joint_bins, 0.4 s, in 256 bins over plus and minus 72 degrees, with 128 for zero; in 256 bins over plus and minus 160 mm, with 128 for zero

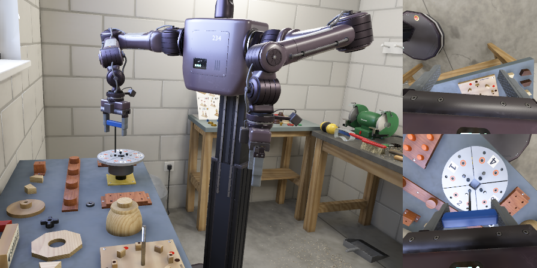R joints 81 79 -98 131 -78 -12 134, 317 -292 208, 0 0 -100, -13 99 0, 79. L joints 121 68 -133 105 -73 7 66, 439 380 253, 0 0 -100, 84 54 1, 110. Torso joints 914. Base. Camera 1192 745 552, -79 -56 -25, -59 80 7

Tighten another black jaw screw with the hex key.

133 127 125 129 127 130 55 161 128 128 128 128 128 128 128 255 129 128 128 128
